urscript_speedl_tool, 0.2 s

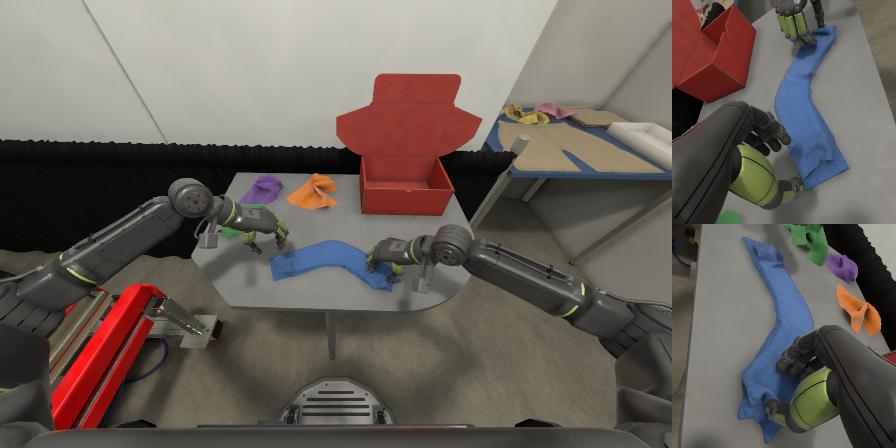R 126 549 314, -3 100 2, -84 -4 55, 35, tips 15 22 124, 21 71 125, 4 71 125, -12 72 122, -28 74 109. L -177 482 351, 0 100 0, -93 0 -37, 40, tips 15 -19 124, 21 -75 125, 4 -74 125, -13 -75 122, -28 -77 109. Base. Head 0 48. Camera 1361, 0 74 67, 100 0 0

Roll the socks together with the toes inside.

speedl(in_tool([-0.003, -0.004, 0.017, -0.05, 0.00, 0.00]), a=5) # right
rq_move(163) # right
set_thumb([0.000, 0.000, 0.000]) # right
set_index([0.000, 0.000, 0.000]) # right
set_middle([0.000, 0.000, 0.000]) # right
set_ring([0.000, 0.000, 0.000]) # right
set_little([0.000, 0.000, 0.000]) # right
speedl(in_tool([0.000, 0.000, 0.000, 0.00, 0.00, 0.00]), a=5) # left
rq_move(148) # left
set_thumb([0.000, 0.000, 0.000]) # left
set_index([0.000, 0.000, 0.000]) # left
set_middle([0.000, 0.000, 0.000]) # left
set_ring([0.000, 0.000, 0.000]) # left
set_little([0.000, 0.000, 0.000]) # left
set_base([0.000, 0.000, 0.00])
set_head([0.00, 0.00])
